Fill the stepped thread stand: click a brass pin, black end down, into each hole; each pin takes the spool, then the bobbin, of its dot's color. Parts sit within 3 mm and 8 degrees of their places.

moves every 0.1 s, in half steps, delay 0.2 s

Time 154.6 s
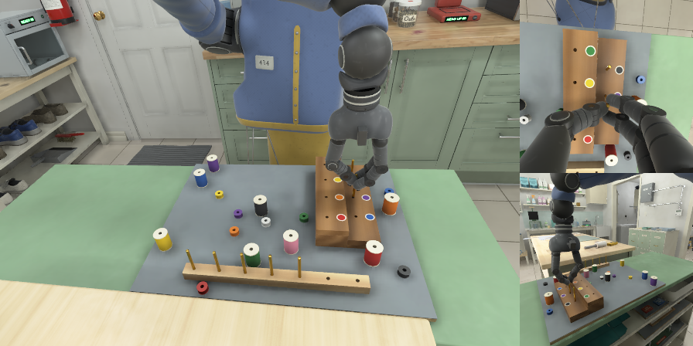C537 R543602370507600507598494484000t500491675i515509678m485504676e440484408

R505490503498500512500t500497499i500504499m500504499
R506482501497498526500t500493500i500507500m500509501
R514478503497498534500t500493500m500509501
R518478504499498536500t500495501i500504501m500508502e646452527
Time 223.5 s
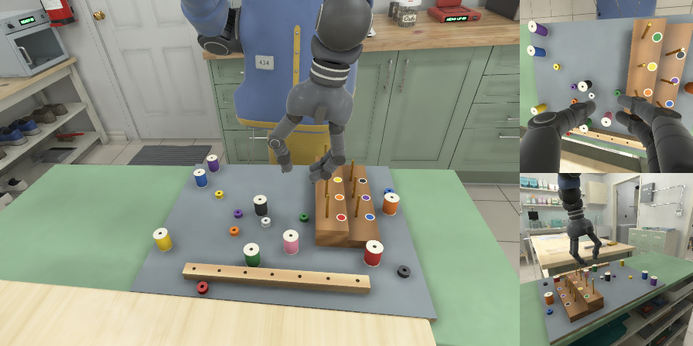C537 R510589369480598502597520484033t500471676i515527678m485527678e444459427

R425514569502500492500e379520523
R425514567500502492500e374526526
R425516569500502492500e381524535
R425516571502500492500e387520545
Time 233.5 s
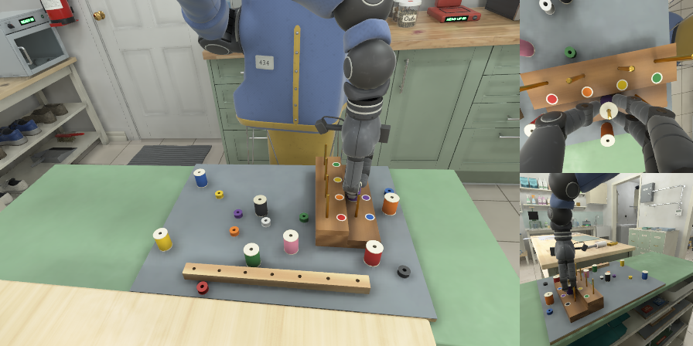C537 R543608371503600504540495592016t500481676i515519677m485520677e453471415

R502494502t500498500i500502500m500502500
R502488502t500497500i500503500m500503500
R502478502t500496500i500504500m500504500
R502462502t500494500i500506500m500506500
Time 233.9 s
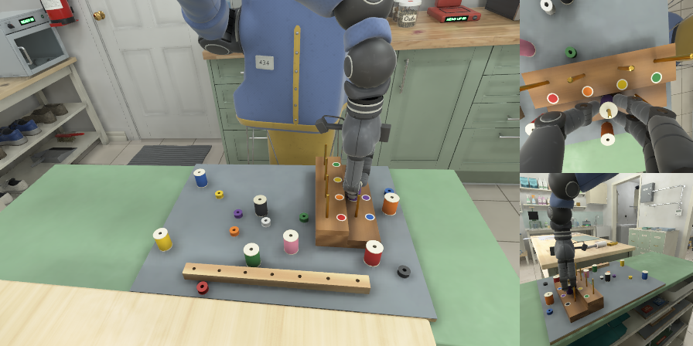C537 R543607371503600504540495592020t500478676i515521678m485522678e453470416

R498450502m500504500
R485442501e485470525
R469440500500502500500e471466531
R439450500500506500500e449472533
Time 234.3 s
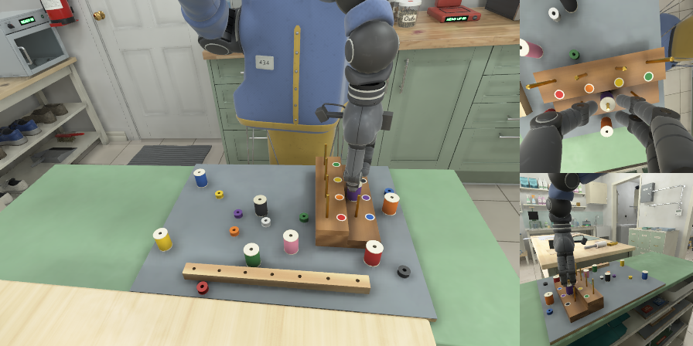C537 R542598371503600504540495592031t500473676i515526678m485527678e451465420

R412464501500508500500
R398488500500506502500
R392508499500506502500
R396518500500506502500e425504520
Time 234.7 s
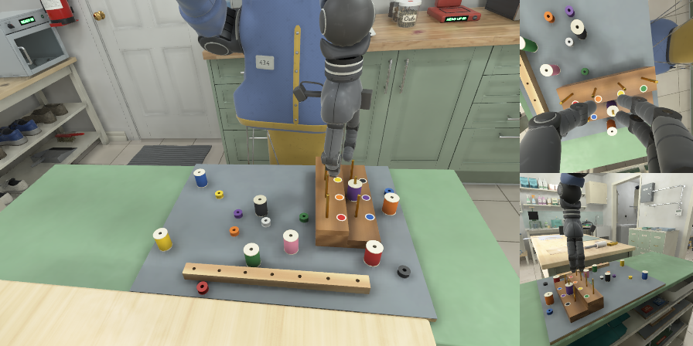C537 R527589371503600503544496590032t500472676i515527678m485527678e436460427

R396520500500508502500e430502523
R404526499500508502500
R414538499500506502500
R439544500500504502500
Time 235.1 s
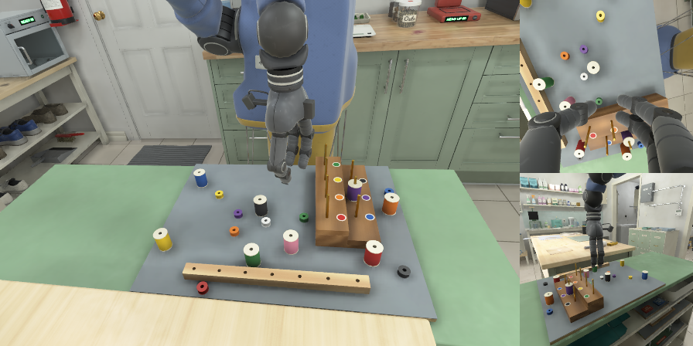C537 R503594371503600503548496587033t500472676i515527678m485527678e419461432

R465542501500504502500
R485532501
R498522502e504508491
R502510502500500502500e507502493
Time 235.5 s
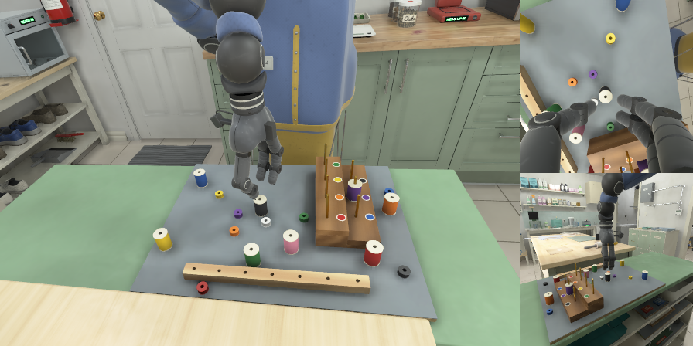C537 R491603371503600503551496586033t500472676i515527678m485527678e411467431

R504504503
hold
hold
hold
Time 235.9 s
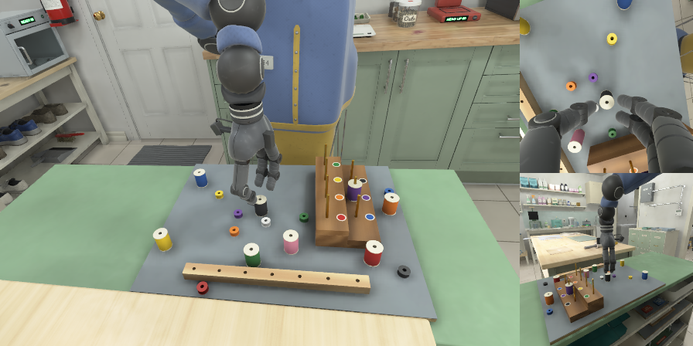C537 R491606371502600503552497586033t500472676i515527678m485527678e412467430

hold
hold
R502512500
R502526500
R502528500
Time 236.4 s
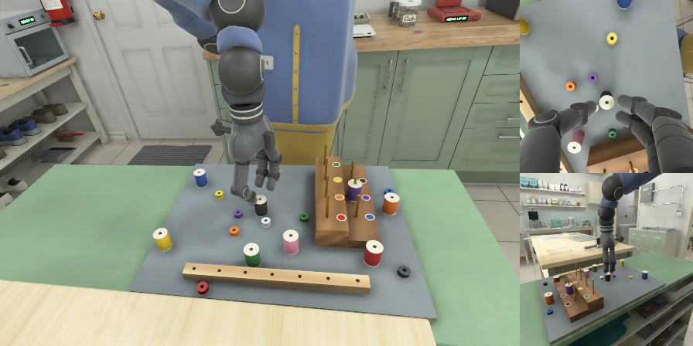C537 R491607371502600503552497586033t500472676i515527678m485527678e412467429

R502524500
R504518503
R504512503
hold
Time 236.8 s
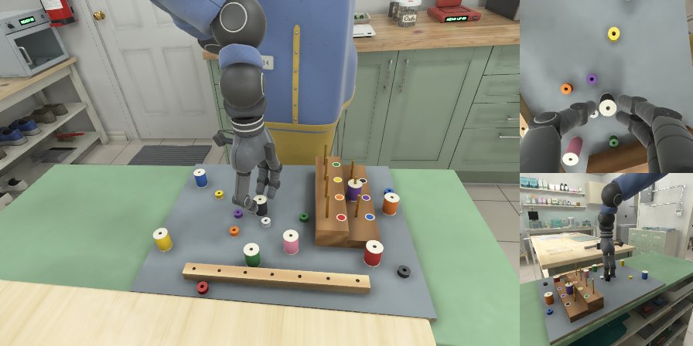C537 R490613371502600503552497586033t500472676i515527678m485527678e412471426

hold
hold
R502498500t500504500i500496500m500496500
hold
Rt500504500m500496500
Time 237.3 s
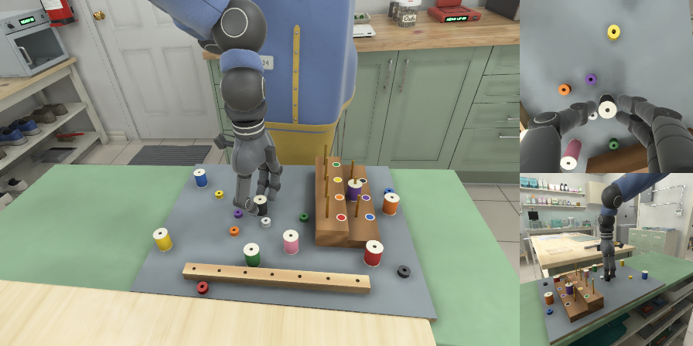C537 R491614371502600503552497586032t500472676i515527678m485527678e412472426

Rt500504500i500496500m500496500
Rt500504500i500496500m500496500
Rt500504500m500496500
Rt500501500i500496500m500496500
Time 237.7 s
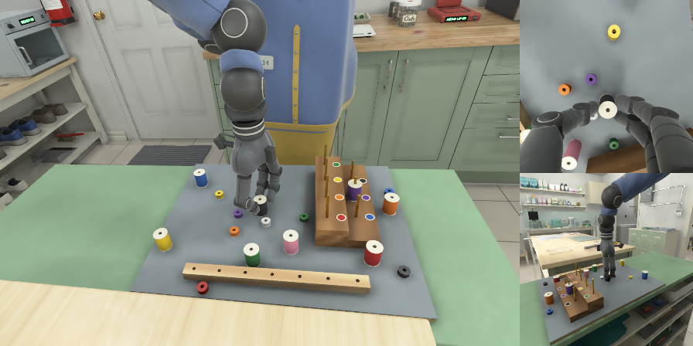C537 R490614371502600503552497586023t500477676i515522678m485522678e412472426

Rt500502500i500499500m500499500
Rt500509497i500494498m500494498
Rt500516494i500490496m500490496
R502496500t500517492i500488495m500488495
R502494500t500517493i500486495m500487495
